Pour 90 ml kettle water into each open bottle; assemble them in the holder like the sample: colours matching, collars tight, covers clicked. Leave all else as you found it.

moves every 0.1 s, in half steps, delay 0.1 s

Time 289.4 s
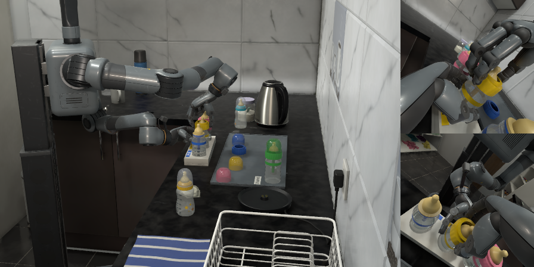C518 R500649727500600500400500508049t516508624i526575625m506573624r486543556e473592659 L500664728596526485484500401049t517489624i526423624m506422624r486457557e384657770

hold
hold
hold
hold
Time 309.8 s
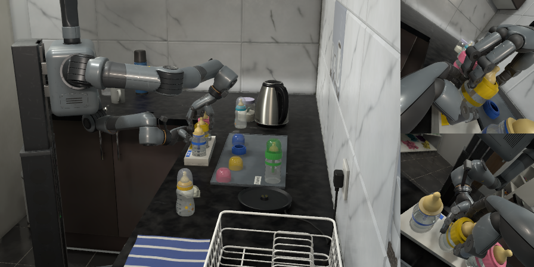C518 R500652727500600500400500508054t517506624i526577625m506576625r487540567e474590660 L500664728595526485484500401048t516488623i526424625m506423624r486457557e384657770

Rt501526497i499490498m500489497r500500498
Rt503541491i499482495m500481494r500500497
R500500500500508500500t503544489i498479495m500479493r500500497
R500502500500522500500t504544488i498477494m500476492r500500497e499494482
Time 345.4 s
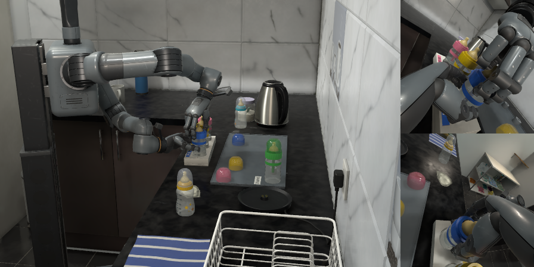C518 R498651706500600500436500423057t517509624i527583625m506583625r487541566e473573655 L496664707596526485485501401048t516486624i526421625m506421625r486457556e407650767

Rt500504500i500495500m500495500
Rt500499500i500501500m500494500
Rt501508500i500496500m500496499
Rt502526496i499488499m500489497r500500498
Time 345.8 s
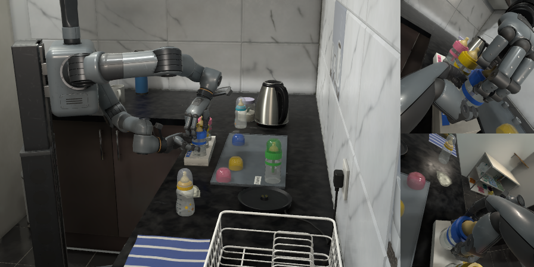C518 R498651706500600500436500423053t517511624i527581625m506579625r487541566e473573655 L496664707596526485485500401048t516486624i526421625m506421625r486457556e407650767

Rt503541489i498480496m500482494r500500497
R500500500500504500500t504542487i498478495m500480493
R500502500500516500500t505543486i498475494m500477492r500500497
R500502500500536500500i498476495r500500497
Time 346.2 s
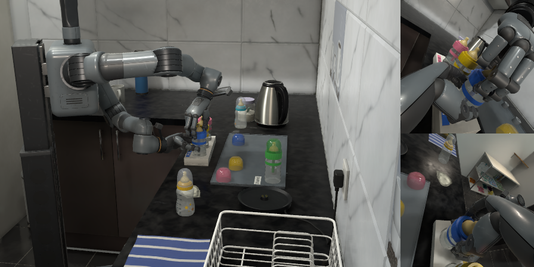C518 R498652706500600500432500426048t516514624i526579625m506578625r487541563e473573655 L496664707596526485485501401048t516486624i526421625m506421625r486457556e407650767

R500502500500564500500e498500489
R500502500500588500500r500500497
R500502500500598500500
R500502500501600502500e489502451
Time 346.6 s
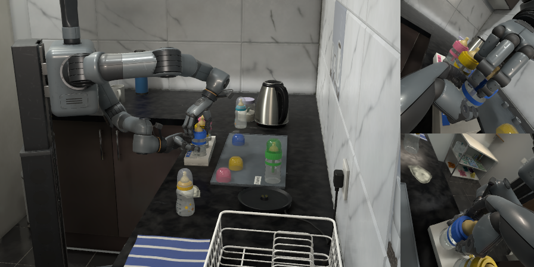C518 R498652706501600500406501467048t516514623i526579625m506578624r487541560e473574650 L496664707596526485485500401048t516486624i526421625m506421625r486457556e407650767

R499502498501600502500m500478493r500501498
R497502499501598502500e477486435
R497502499503600501500
R497502499503594501500r500501499
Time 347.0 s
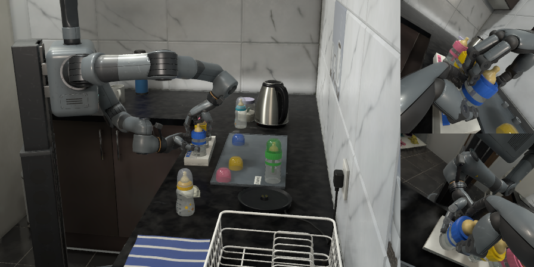C518 R498652706500600499408501540048t515513623i526579625m506578624r487542558e468571636 L496664707596526485485500401048t516486624i526421625m506421625r486457556e407651767

R497502499501576502500e470482446
R498502501501558502500
R497502502500550500500
R497502502502548499500
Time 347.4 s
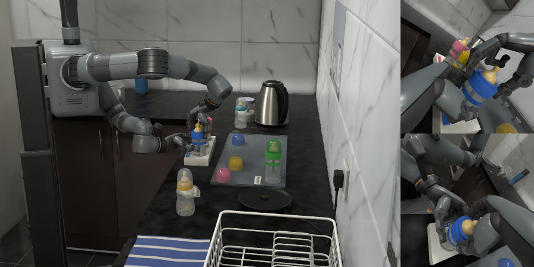C518 R498652706500600499442501582048t515513623i526579625m506578624r486543557e462568626 L496664707596526485485501401048t516486624i526421625m506421625r486457556e407651767

R496502500503548501500
R496502500503548501500t508544486e476474475
R497502502500548500500
R497502502500550500500
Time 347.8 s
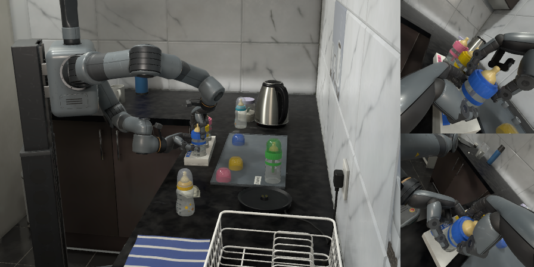C518 R498652706500600500475500597048t515513623i526578625m506577624r486543557e458563621 L496664707596526485485501401048t516486624i526421625m506421625r486457556e407651767

R497502502500548500500
R496502500500548500500 Lt506456485m500521494
R498502501502548499500
R498502501502546499500t514544487e488448514
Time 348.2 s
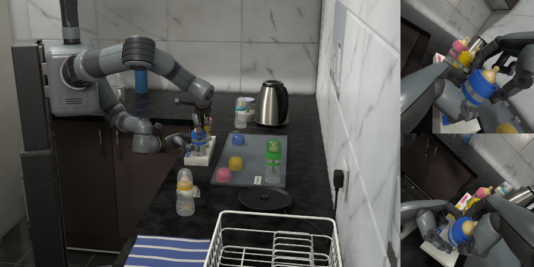C518 R498652706500600499511501599048t509513623i526577625m506578625r486543557e454557620 L496664706595525484484500401048t516485624i526421625m506420625r486457556e407651768

R498500501501534502500t518544487i498479495 Lt507458486i498526494m500523493
R502500499500486500500e502518492 L500500500500498500500
Rt520545486 L500500500500498500500m500525492
hold
